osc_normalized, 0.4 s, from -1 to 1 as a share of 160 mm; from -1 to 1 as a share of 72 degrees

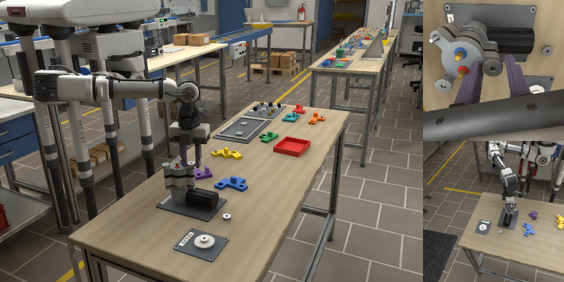R 619 -83 148, -1 0 -100, 90 45 -1, 31. Base. Camera 1315 -788 628, -60 70 -39, 76 64 -4

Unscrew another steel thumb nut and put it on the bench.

[0.000, -0.001, 0.000, -0.004, -0.003, -0.368, 0.63, 0.000, 0.000, 0.000]
